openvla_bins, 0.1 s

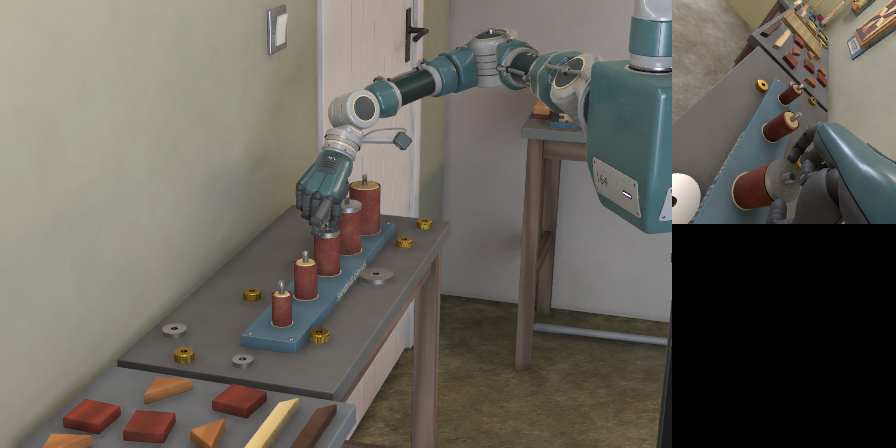R -19 18 1912, -13 93 34, -37 27 -89, 26, tips 16 19 107, 16 76 108, 6 44 66, -10 42 58, -21 41 53. Base. Camera 752, 0 -94 -34

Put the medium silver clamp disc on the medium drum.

127 123 126 128 128 128 78 129 127 129 127 129 128 128 128 128 128 128 128 128 128 128 128 128 128
